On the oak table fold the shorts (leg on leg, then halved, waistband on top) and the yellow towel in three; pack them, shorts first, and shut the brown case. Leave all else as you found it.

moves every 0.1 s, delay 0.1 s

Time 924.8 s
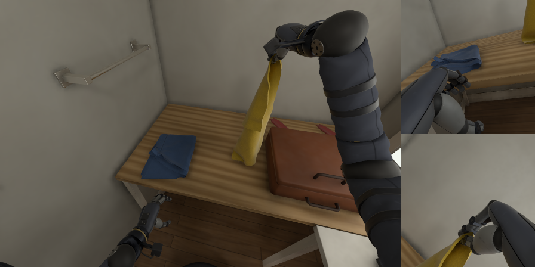C544 R558545377508579561490440579000t514540625i524548625m506549626r490543556l478542551e598583297 L468666307543580541514539409068t515495624i521412625m504412625r487411622l473411609e411621197 E506543

R486518497499503497500 L497486502502495491500t500501500r500499500
R484518497500502497500 L497487502502495491500
R484518497500502496500 L497487503502495491500t500501500i500499500
R483518496499502496500 L498486503502495491500
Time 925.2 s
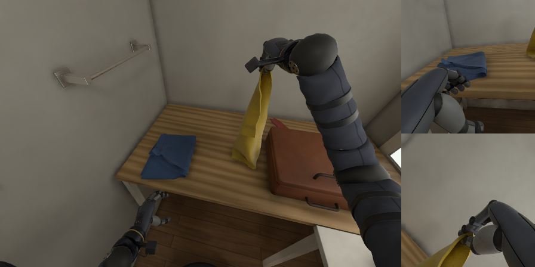C544 R552553375514579560490441580000t514540625i524548625m506549626r490543556l478542551e596587297 L467660308550573546525539411069t515495624i521411625m504411625r487410622l473412609e415621193 E506543

R483517496500502497500 L497486503502495491500t500501500m500499500l499496499
R483516496500502497500 L498487503502495491500
R483516497499502497500 L498488503501495492500r501499500l500496499
R483514497499502497500 L499487504501495492500
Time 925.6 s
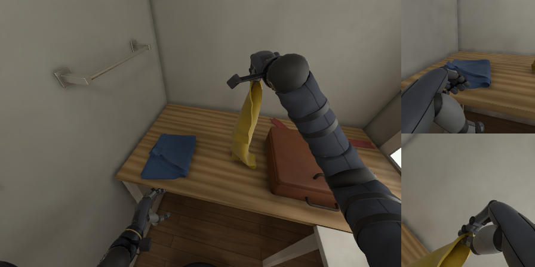C544 R545560374520578559489442580000t514540625i524548625m506549626r490543556l478542551e591590298 L466654309555565552537537415071t515496624i521410625m504410625r487410622l472409609e420621190 E506543

R484513496 L499487504502495491500t500501500i500499500m500499500r500499500
R484512496500501499500 L500488504502495491500
R485513496 L501489503502495491500t500501500r500499500l499498499
R484513495500500499500 L501489504502495491500
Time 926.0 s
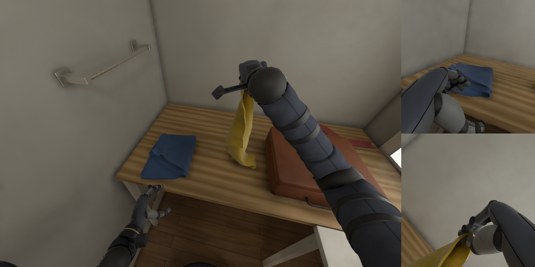C544 R538566372523578559489442581000t514540625i524548625m506549626r490543556l478542551e587593298 L466649311559556558547534419072t515497624i521410625m504409625r487409622l473409608e426622188 E506543

R483512495500500499500e493504501 L502489505502495492500t500501500i500499500m500499500r500499500
R483511495500501499500 L502489507502494492500
R482511495 L502489508502494491500t500501500i500499500r500499500l500496499
R481511495499500499500 L503490509502495491500
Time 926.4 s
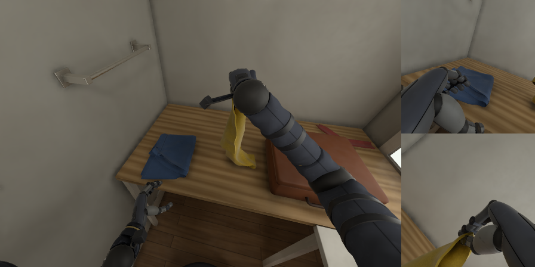C544 R531571370524578558489442581000t514540625i524548625m506549626r490543556l478542551e583595299 L467644314561547564558529424074t515498624i521409625m504409625r488408622l473410609e435624187 E506543

R482510495 L503490510502495491500t500501500i500499500m500499500r500499500l500496499
R481510495500501499500 L504490511502495491500
R481510494500501499500 L504491511502495491500t500501500i500499500m500499500r500499500e517507507
R480509494 L505491512502495492500
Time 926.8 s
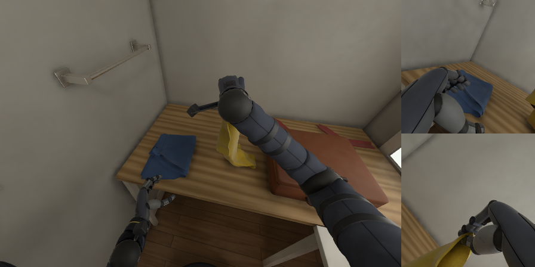C544 R523575368525577558489443581000t514540625i524548625m506549626r490543556l478542551e577597299 L469639319561537570567523429075t515498624i521408625m504408625r488407622l473407608e443626190 E506543

R479508494499500499500 L504491513502495492500t500501500m500499500l499498499
R481507494 L504492512501496492500
R484506495500501499500 L504493511501497493500e511505509
R489504496 L503495508501497495500e507504507
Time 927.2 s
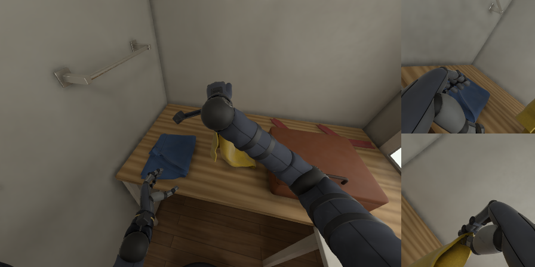C544 R515579365526578557489444582000t514540625i524548625m506549626r490543556l478542551e571598300 L470635324561528575574516434077t515499624i521407625m504407625r488407622l473409608e450629194 E506543

R492502497 L502497504501498497500
L501499501
hold
hold
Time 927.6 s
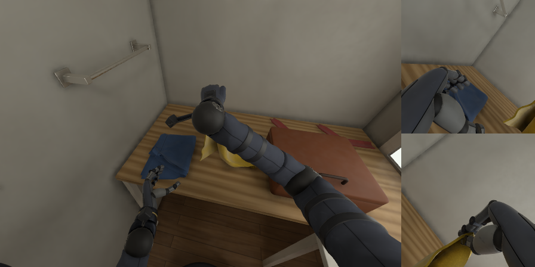C544 R513580364527577557489443582000t514540625i524548625m506549626r490543556l478542551e569598300 L471634326560525576576514436077t515499624i521407625m504407625r488407622l473409608e452630195 E506543

hold
hold
hold
hold
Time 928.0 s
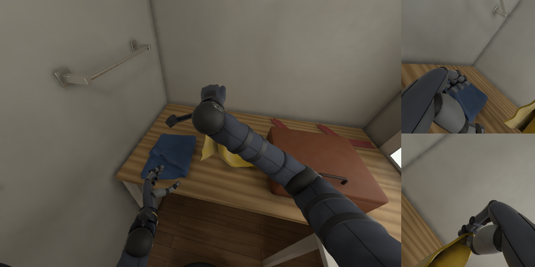C544 R513580364527577557489443582000t514540625i524548625m506549626r490543556l478542551e569598300 L471634326560525576576515436077t515499624i521407625m504407625r488407622l473409608e452630195 E506543

hold
hold
hold
hold
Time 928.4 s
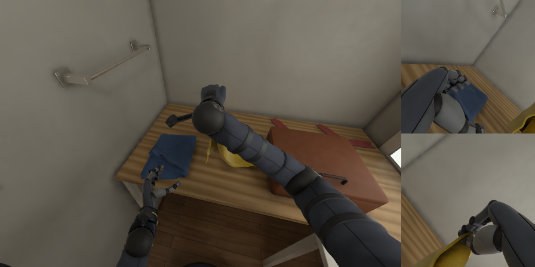C544 R513580364527577557489443582000t514540625i524548625m506549626r490543556l478542551e569598300 L471634326560525576576515436077t515499624i521407625m504407625r488407622l473409608e452630195 E506543

hold
hold
hold
hold
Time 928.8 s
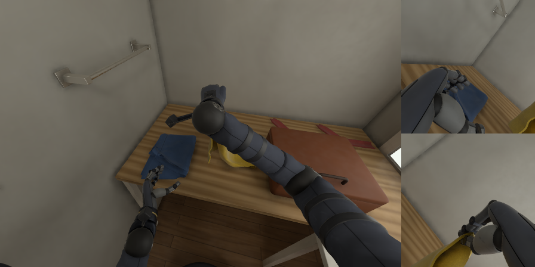C544 R513580364527577557489443582000t514540625i524548625m506549626r490543556l478542551e569598300 L471634326560525576575515436077t515499624i521407625m504407625r488407622l473409608e452630195 E506543

hold
hold
hold
hold
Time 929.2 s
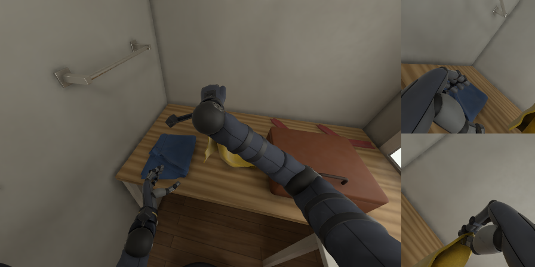C544 R513580364527577557489443582000t514540625i524548625m506549626r490543556l478542551e569598300 L471634326560525576575515436077t515499624i521407625m504407625r488407622l473409608e452630195 E506543

hold
hold
hold
hold
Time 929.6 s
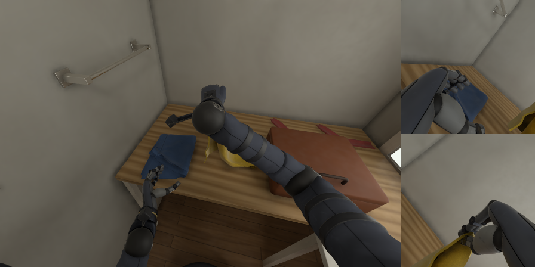C544 R513580364527577557489443582000t514540625i524548625m506549626r490543556l478542551e569598300 L471634326560525576575515436077t515499624i521407625m504407625r488407622l473409608e452630195 E506543

hold
hold
hold
hold
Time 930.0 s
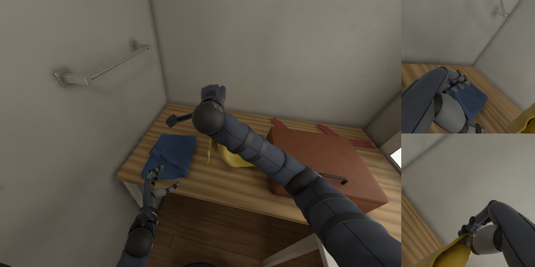C544 R513580364527577557489443582000t514540625i524548625m506549626r490543556l478542551e569598300 L471634326560525576576515436077t515499624i521407625m504407625r488407622l473409608e452630195 E506543

L503500500
L505500500500499500500
L504500500e501500500
Le489502502
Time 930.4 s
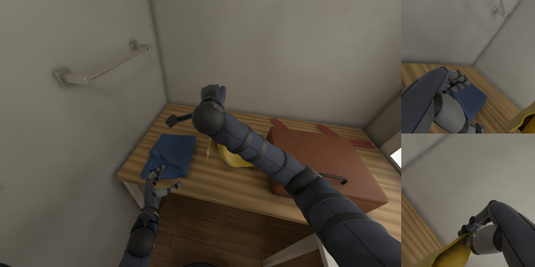C544 R513580364527577557489443582000t514540625i524548625m506549626r490543556l478542551e569598300 L472634326559525577576515437077t515499624i521407625m504407625r488407622l473409608e453630194 E506543

L500500500e482503503
Le479503504
Le476503505
Le472503507
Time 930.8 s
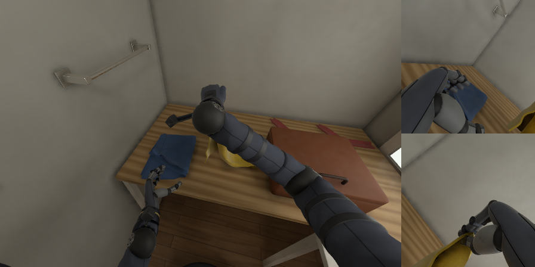C544 R513580364527577557489443582000t514540625i524548625m506549626r490543556l478542551e570598300 L472634326559525577576514437077t515499624i521407625m504407625r488407622l473409608e445631196 E506543

Le468502509
Le464502513
Lt500499500m500501500e461501516
L506501500501499500500e473502516
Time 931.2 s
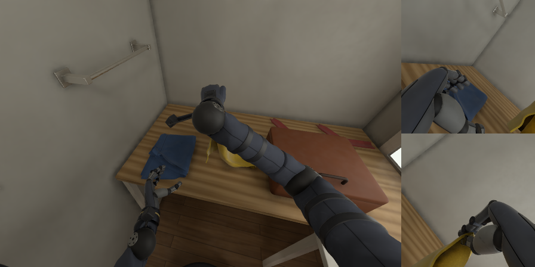C544 R513580364527577557489443582000t514540625i524548625m506549626r490543556l478542551e569598300 L472634326559525577576515437077t515499624i521407625m504407625r488407622l473409608e430632201 E506543

L514502500501498500500t500498500i500501500m500502500r500501500l500498499e492504513
L521503500501498500500t500496500i500503500e506507511
L525503501501497500500t500498500i500502500m500502500l499499500e511508512
L525503503502497500500r500502500l499498499e511509516
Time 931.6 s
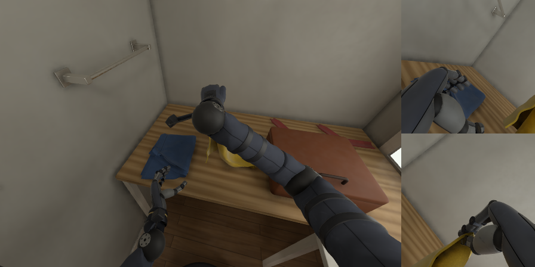C544 R513580364527577557489443582000t514540625i524548625m506549626r490543556l478542551e569598300 L480635326556523579578516440072t515496624i521410625m504409625r488408622l473410609e430634206 E506543

L524503505502497500500t500499500i500501500m500502500r500501500l499499500e510509519
L523504506502497500500r500502500l500499500e509509521
L522503506502496500500t500498500i500502500m500502500l500499500e509508522
L521503507501496500500t500496500i500502500r500503500e509508524
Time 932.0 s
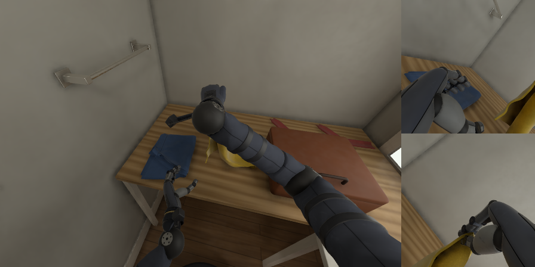C544 R513580364527577557489443582000t514540625i524548625m506549626r490543556l478542551e570598300 L490636329552521583582518445069t515495624i521411625m504411625r488410622l473410609e434638215 E506543

L521503509501497500500t500499500i500501500r500501500e509508525
L519503510502497501500t500497500i500502500m500501500r500502500l500501500e508507526
L517503511502497501500t500499500m500502500l500502500e508506526
L515504512501497500500t500496500i500502500m500501500r500503500e512504522
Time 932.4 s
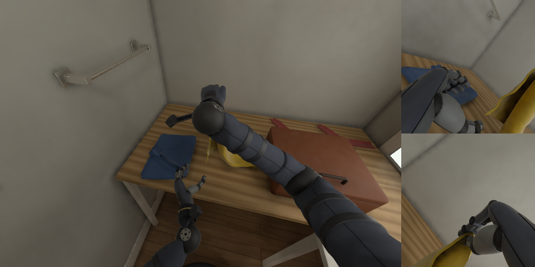C544 R513580364527577557489443582000t514540625i524548625m506549626r490543556l478542551e569598300 L497637333547519586584519450065t515492624i521413625m504413625r488412622l473411609e438641226 E506543

L514504513501497499500t500499500m500501500r500501500l500502500e517503517
L514503514501496499500t500496500i500503500m500501500r500503500e520503515
L514503517501496500500t500499500i500501500r500501500l500502500e521502516
L513503519502497500500t500497500i500502500r500503500l500502500
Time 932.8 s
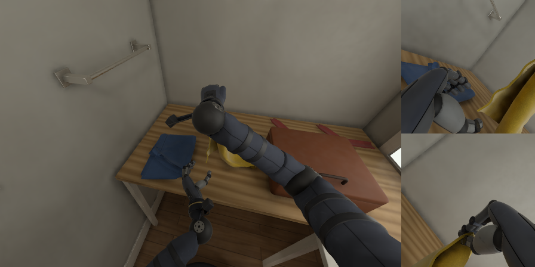C544 R513580364527577557489443582000t514540625i524548625m506549626r490543556l478542551e569598300 L503639340543517589587520455060t515489624i521415625m504414625r488414622l473414609e446642233 E506543

L512503519502497499500t500489499i500506500m500504500r500505500l500504500
L511504519t500497500i500505500m500505500
L510503519500499500500t500499500i500504500m500505500r500504500l500503500e511499521
L508503518t500501500i500501500m500501500r500503500e504499525
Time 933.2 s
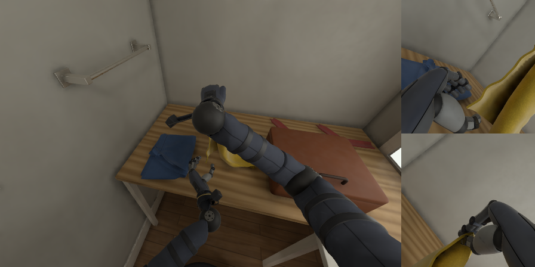C544 R513580364527577557489443582000t514540625i524548625m506549626r490543556l478542551e569598300 L508640348540515590588520458050t515484624i521420625m504418625r488419622l473418609e452642242 E506543

L507503517t500494500i500503500m500501500l500502500e499498526
L504503513t500501500i500501500e499498520
L503501508t500494500i500504500m500503500e501499511
L501500503t500502500i500501500m500503500e501500504
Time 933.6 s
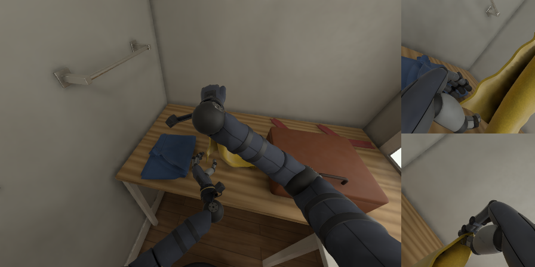C544 R513580364527577557489444582000t514540625i524548625m506549626r490543556l478542551e569598300 L510641354540515590588520458046t515482624i521423625m504420625r488421622l473420609e452641250 E506543

Lt500502500i500499500e501500501
L500500500i500499500
Li500499500
hold
R500500500
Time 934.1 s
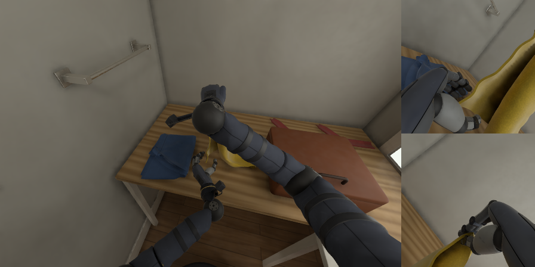C544 R513580364527577557489443582000t514540625i524548625m506549626r490543556l478542551e569598300 L510641354540515590588520458047t515484624i521422625m504422625r488421622l473420609e453641250 E506543

Lt500499500i500502500m500502500r500502500l500502500
Lt500495500r500504500l500504500
L499499500t500499500i500501500m500501500r500503500l500501500
L498499501t500496500i500505500m500505500r500505500l500505500
L498500501t500496500m500505500r500505500l500506500
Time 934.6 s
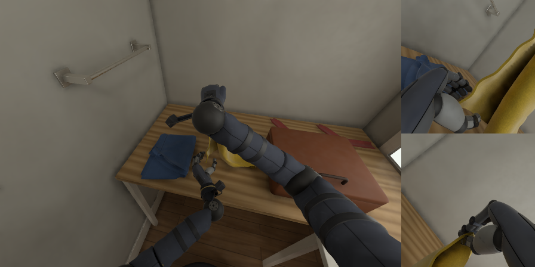C544 R513580364527577557489443582000t514540625i524548625m506549626r490543556l478542551e569598300 L510641354540515590588520458041t515481624i521425625m504425625r488425622l473423609e452641250 E506543

L498500501i500505500m500505500r500506500
Lt500495500i500505500m500505500r500506500l500505500
L498499500t500494500i500505500m500505500r500506500l500505500
Lt500496500i500505500m500505500r500506500l500505500
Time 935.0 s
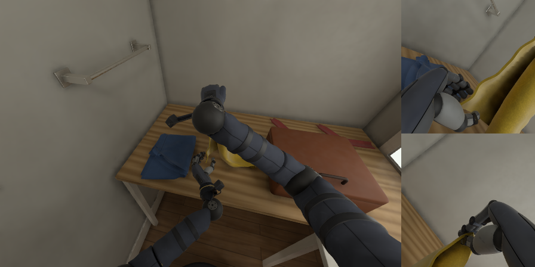C544 R513580364527577557489443582000t514540625i524548625m506549626r490543556l478542551e569598300 L509641355540515590588520458028t515475624i521432625m504432625r488433622l473431609e452641250 E506543

L499500500t500496500i500505500m500505500r500506500l500505500
Lt500496500i500505500m500505500r500506500l500505500
Lt500496500i500505500m500505500r500506500l500505500
Lt500496500i500505500m500505500r500506500l500505500
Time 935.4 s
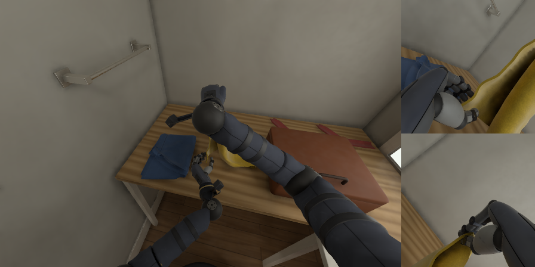C544 R513580364527577557489443582000t513540625i524548625m506549626r490543556l478542551e569598300 L509641355540515590588520458017t515470624i521438625m504438625r488441622l472437609e452641250 E506543

Lt500496500i500505500m500505500r500506500l500505500
Lt500496500i500506500m500505500r500506500l500505500
Lt500495500i500506500m500506500r500506499l500505500
Lt500495500i500506500m500506500r500506499l500505500
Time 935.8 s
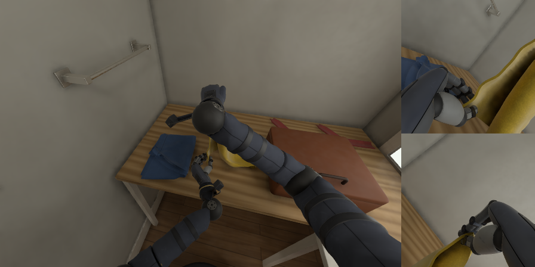C544 R513580364527577557489443582000t514540625i524548625m506549626r490543556l478542551e569598300 L509641355540515590588520458006t515465624i521445626m504444626r488448622l472443609e452641250 E506543

Lt500495500i500506500m500506500r500505500l500505500
Lt500495500i500507499m500506500l500505500
Lt500494499m500505499l500504500
Lt500493499m500502499
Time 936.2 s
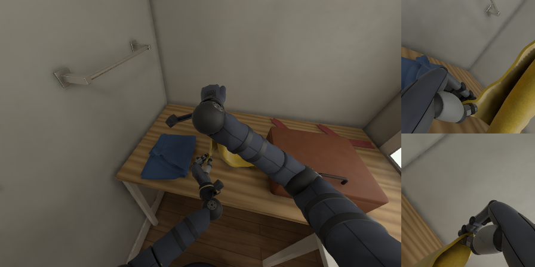C544 R513580364527577557489443582000t514540625i524548625m506549626r490543556l478542551e569598300 L509641355540515590588520458000t515464625i522448626m504451626r488453622l472450609e452641250 E506543

Lt502477492i498514495m501506497
Lt504463481i497522490m501510494
Lt506455472i496528485m501514492
Lt506456473
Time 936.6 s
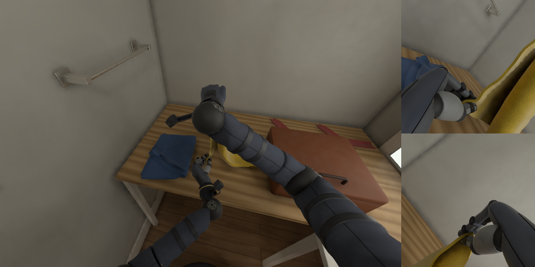C544 R513580364527577557489443582000t514540625i524548625m506549626r490543556l478542551e569598300 L509641355540515590588520458000t515460625i521448626m503452625r488453622l472451609e452641250 E506543

hold
hold
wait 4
R501499500 L499498501
R503497499500500501500 L498496501499501502500
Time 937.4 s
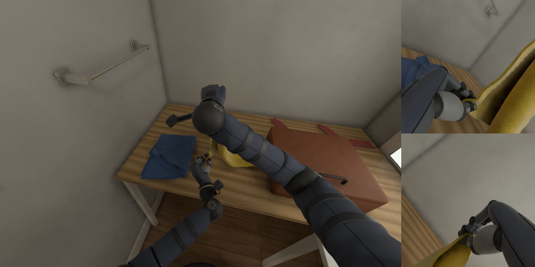C544 R513580364527577557489444582000t514540625i524548625m506549626r490543556l478542551e570598300 L509641355540515590588520458000t516460624i522448626m505452625r488453622l472451609e452641250 E506543

R506495499500500502500 L497493501499502504500
R508494498500499502500 L496489501499503505500
R510493498500499503500e510498499 L494486502499504505500
R511491498500500504500e510496500 L493485503499505506500
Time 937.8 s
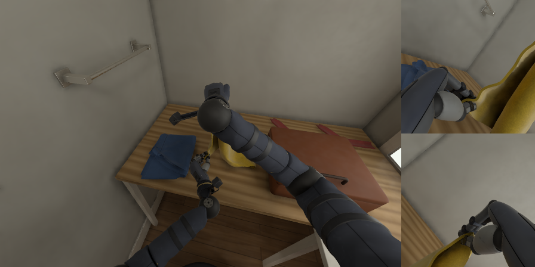C544 R516577364524578557490443582000t514540625i524548625m506549626r490543556l478542551e572598300 L507637355543519588585525454000t516459624i522448626m505452625r488453622l472451609e448641250 E506543

R512491497500500504500e509498499 L493484503499505507500
R512491497500500503500 L493483503500505507500
R512491497500499503500 L494482502500506507500
R512491497500499504500 L495482502499506507500e479496513
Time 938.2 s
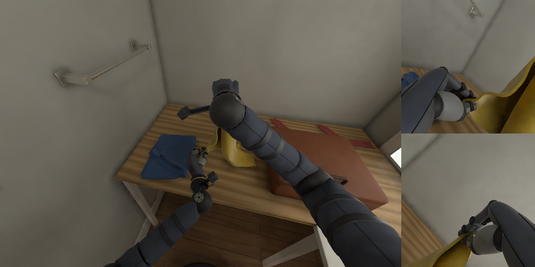C544 R521574363519580558493443582000t514540625i524547625m506549626r490543556l478542551e576597299 L505630356547525585578532447000t516459624i522448626m505452625r488453622l472451609e442641251 E506543

R512492496500500504500 L494482502499505507500e476494519
R512492497500500504500 L494482503499505507500e479494517
R512492497500500504500 L495482502499505507500
R513492496499500504500 L495481502499505507500e490497506
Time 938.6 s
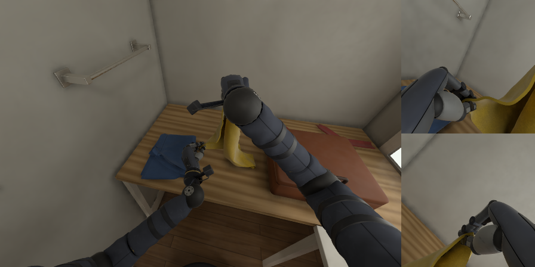C544 R526570362514581558496442582000t514540625i524547625m506549626r490543556l478542551e580598298 L502623357550531580570539441000t515459624i522448626m505452625r488453622l472451609e434639257 E506543

R513492495499499504500 L495481501499505507500e491497506
R512492495500499504500 L495481501499505507500
R512492496500500504500 L495481502499505507500
R512492496500500504500 L496480502499505507500
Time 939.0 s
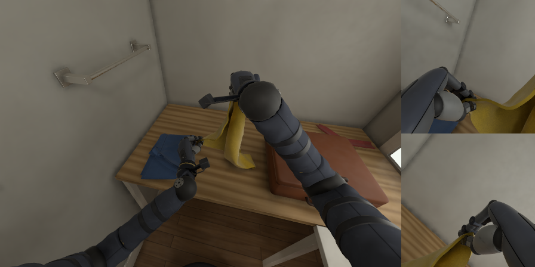C544 R531567360508582557498443582000t514540625i524547625m506549626r490543556l478542551e583598297 L500615358553538576561545435000t515459624i522448626m505452625r488453622l472451609e429637261 E506543

R512492496500499504500 L496480502499505507500
R513492495500499504500 L496480501499505507500
R513492495500500505500 L496480501499505507500e484487519
R512493495500500505500 L496479501499506507500
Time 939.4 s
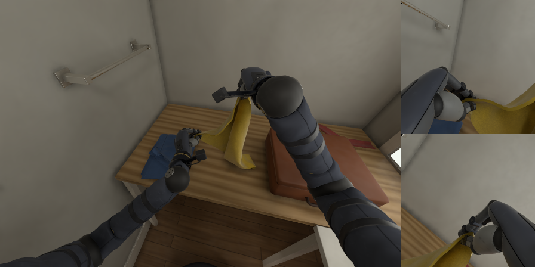C544 R536564358503582557501443582000t514540625i524547625m506549626r490543556l478542551e586598296 L499607358554545571552550430000t516459624i522448626m505452625r488453622l472451609e423633268 E506543

R511493494500499505500 L496479500499506507500
R512493493500499505500 L497479500499505507500
R512493493500500505500 L497478500499505507500
R511494493500500505500 L498480499499505507500
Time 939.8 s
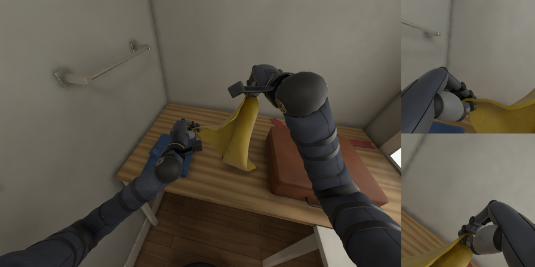C544 R541561355496582557505443582000t514540625i524547625m506549626r490543556l478542551e589599294 L498598358554552566540553426000t516459624i522448626m505452625r488453622l472451609e418627276 E506543

R507496495 L498488499499503505500
L499495500
hold
hold
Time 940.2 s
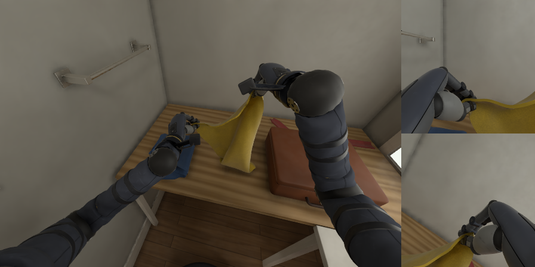C544 R542560354494582557506443582000t514540625i524547625m506549626r490543556l478542551e590599293 L497595358554555564536554424000t516459624i522448626m505452625r488453622l472451609e417625279 E506543

R504497497500499502500 L499491499500502503500
R509495494500499504500 L499482499499504506500
R511494492499499505500 L499477499499505507500e491480521
R510495491499499505500 L499478498499505507500e491479521
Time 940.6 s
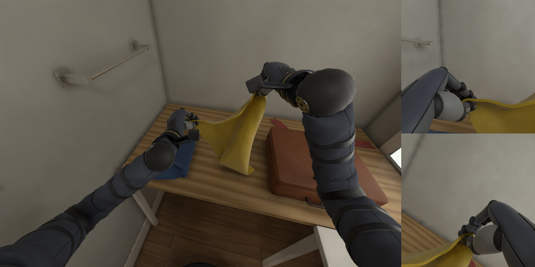C544 R545558352489582557508444582000t514540625i524547625m506549626r490543556l478542551e591600292 L497589358553559561529556422000t516459624i522448626m505452625r488453622l472451609e415620284 E506543

R509495491500500505500 L498478498499505507500
R508495491500500505500 L498478498498506507500
R508494491500499505500 L498477498498506507500
R509495491500499505500 L499477497499505507500
